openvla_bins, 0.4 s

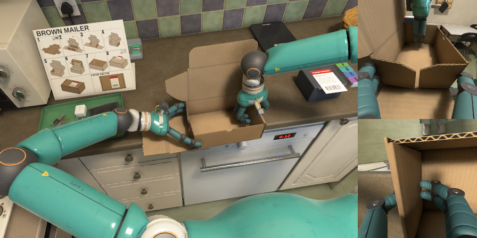R 246 -6 810, 20 59 78, -97 25 5, 15, tips 0 -19 143, 12 13 142, -12 13 142. L 44 16 783, 94 5 34, 19 77 -62, 126, tips 0 82 142, 12 -80 143, -12 -79 144. Base. Camera 1617, -5 -62 -79

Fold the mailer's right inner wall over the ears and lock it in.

128 128 128 128 128 128 39 128 117 134 128 136 131 128 136 132 128 128 128 128 128 128 254 128 131 127 128 126 128 128 125 127 128 128 128
